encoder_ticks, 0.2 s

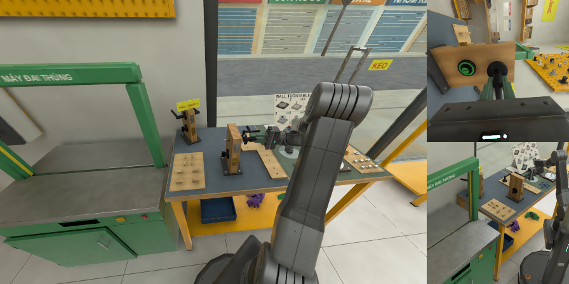R joints -22 46 72 79 110 -30, 411 350 178, -70 71 0, -1 0 100, 19. Torso joints 390. Base. Head 47 38. Camera -109 65 589, 54 58 -61, 73 -68 0
1797,2574,2862,2945,3299,1704,19,390,0,0,2048,2584,2477

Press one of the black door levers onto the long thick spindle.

1788,2566,2877,2951,3286,1693,0,390,0,0,2048,2584,2477
